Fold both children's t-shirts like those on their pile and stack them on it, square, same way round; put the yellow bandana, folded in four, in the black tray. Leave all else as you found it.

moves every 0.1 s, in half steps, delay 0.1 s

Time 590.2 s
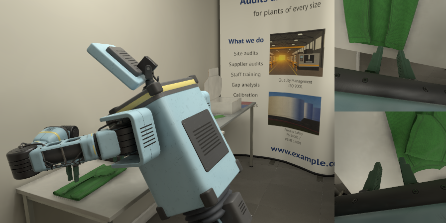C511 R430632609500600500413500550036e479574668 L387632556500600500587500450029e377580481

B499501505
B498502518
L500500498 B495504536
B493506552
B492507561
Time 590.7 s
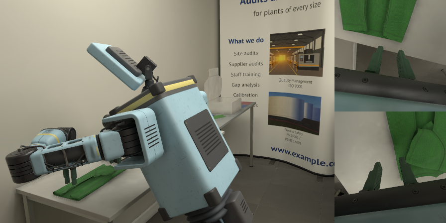C511 R424632599501600500409500542036e467574663 L386632543500600500591500459029e384580466

B492507561
B493507555
B495505542
B497503524
hold
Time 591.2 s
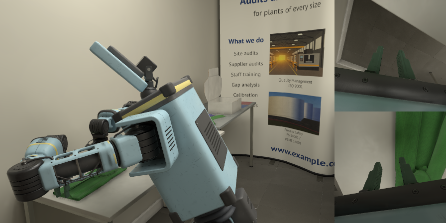C511 R416632579501600501403500525036e447574650 L388632517500600500597500476029e399580442

hold
hold
hold
hold
R494500501500496500504 L501500504500496500510
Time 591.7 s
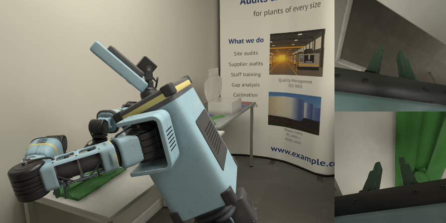C511 R416632579500600500403500525036e447574650 L388632518500600500597500475029e399580442

R487500504500492500500 L501500508502492500500
R477500508500486500500 L502500512502488502500
R469500509498482500500 L504500513502482502500
R463500510498478498500 L505500519502478502500
R459500509498474498500 L504500524504474501500
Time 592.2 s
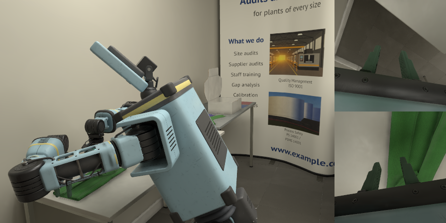C511 R409632581501600499401501512040e446574649 L389632521499600502599501489039e398581444

R453500508498470500500 L504502526505472503500
R451500508498468500500 L504502526505470503500
R452500506498468498500 L506500527504468501500
R452498502498468498500 L505500528504468501500
R453500500500466500500 L505502530505470503500
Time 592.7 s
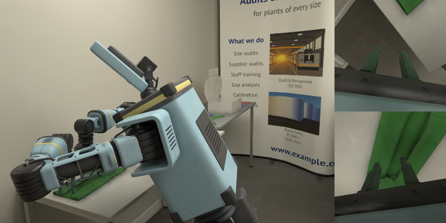C511 R396632583503600498402503483040e442574645 L390632528496600505598503517039e397583449

R455500497500466500500e479494473 L505502530505470503500
R459500495498468500500e482492475 L503502530505468503500
R460498492498468500500 L503502528504468501500
R464500488498468500500 L505504528504468501500
R463500486498468500500 L505504528505468503500
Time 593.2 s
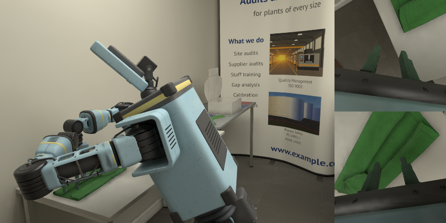C511 R385632581504600498412503453040e437573637 L391633536492599507589504545039e396585456

R463504482496468499500 L503502530505470503500e496504523
R460506476496468499500 L503502530505470503500e496502527
R459508472496468501500 L503504530505468503500e497506529
R460508468496466501500 L503506530505468503500
R462514468496466499500 L503506530504470501500
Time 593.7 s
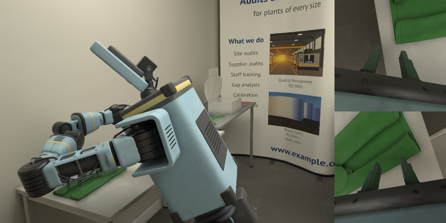C511 R375634575507600496430502429040e431574625 L392634544487599508572504569039e395587463

R465516469498468498500 L503506530506470501500
R471518472498470500500 L503518528506470501500
R480520477496472501500 L502530526506474501500
R487526484496480501500 L502534524506478501500
R492530489498486500500 L501532520504480501500
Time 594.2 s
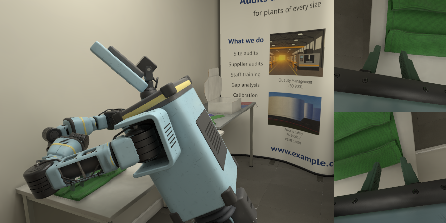C511 R368639568509599495451500413040e428578613 L392640551484598510552500585039e396592470

R495528495500490502500 L500526514504486501500
R497524496500494502500 L502520512504490501500
R500514498 L501510506
hold
R500500500500500500500
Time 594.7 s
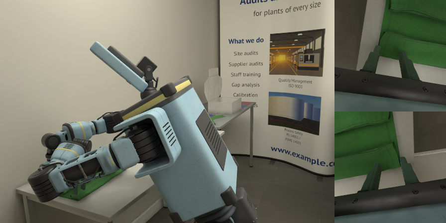C511 R368644567509599495455499411040e428580611 L392644554482598511545499589039e397595472

hold
L500502500
R500506502e500496500 L500506500
R501514504 L500512500
R501520506 L498516500
R501524506 L500520500
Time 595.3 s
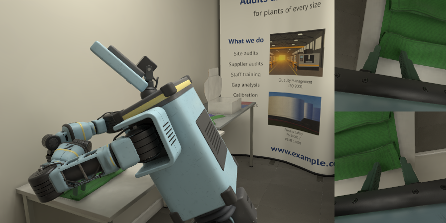C511 R368647567509599495455500411040e428581611 L392646554482598511545499589039e398596472

R501520506 L500518500
R501518504 L500514500
hold
L500502500
R500500500
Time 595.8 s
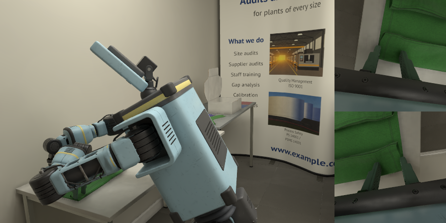C511 R368650568509599495455499411040e428583611 L392649554482598511545499589039e398598472

hold
hold
R500502500 L500502500
R500504500 L500504500
L500504500
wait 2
R500504500 L500502500
R500506500 L500504500
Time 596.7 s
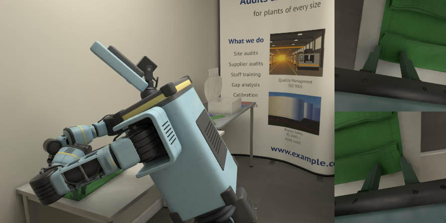C511 R368651568509599495455499411040e428583611 L392650554482598511545499589039e398598472

hold
hold
R500504500 L500504500
L500506500
R500506500
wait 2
R500504500500500500497 L500504500500500498497
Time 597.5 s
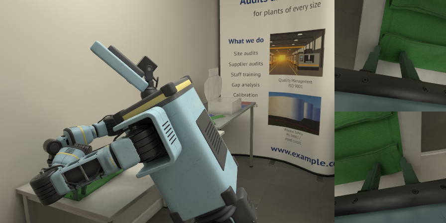C511 R368651568509599495455499411040e428583610 L392650554482598511545499589040e399598472

hold
R500504500500500500497 L500504500500500500497
hold
R500504502500500498497 L500504500500500500497
hold
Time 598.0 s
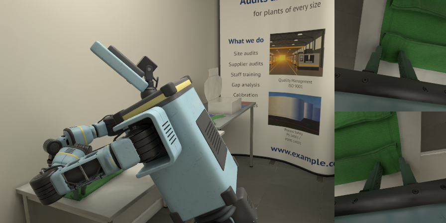C511 R368651568509599495455499411032e428583610 L392650554482598510545499589031e398598472

R500504500500500500497 L498504500500500500497
hold
R500504500500500500497 L500504500500500500497
hold
R500504500500500500497 L500504500500500500497
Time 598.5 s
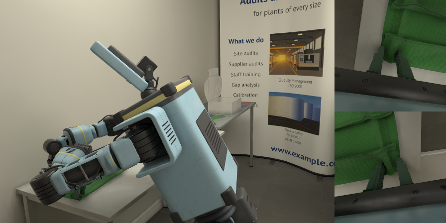C511 R368651568509599495455499411027e428583610 L392650554482598510545499589026e398598472

hold
R500506502500500500497 L500504500500500498497
hold
R500504500500500498497 L500504500500500500497
hold
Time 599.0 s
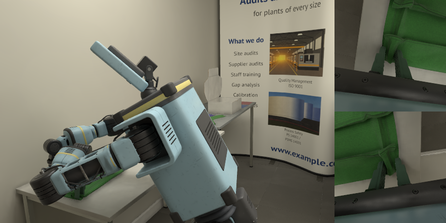C511 R368651568509599495455499411019e428583610 L392650554482598510545499589018e398598472

R500504500500500500497 L498504500500500500497
hold
R500506502500500500497 L500504500500500500497
hold
R500504500500500500497 L500504500500500500497
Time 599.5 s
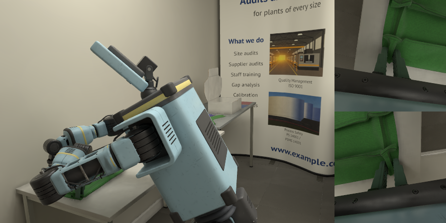C511 R368651568509599495455499411015e428583610 L392650554482598510545499589013e399598472

hold
R500504500500500500497 L498504500500500500497
hold
hold
hold
R500498502 L500498500e496492499
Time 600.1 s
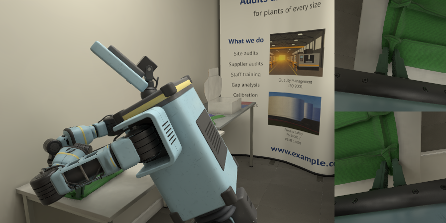C511 R368651568509599495455499411011e428583611 L392650554482598510545499589010e399598472

R502490502 L500490500
R503478504500500500497 L501478504
R503466508 L503466508
R506460511 L506460509
R506460511e501474520 L506460511
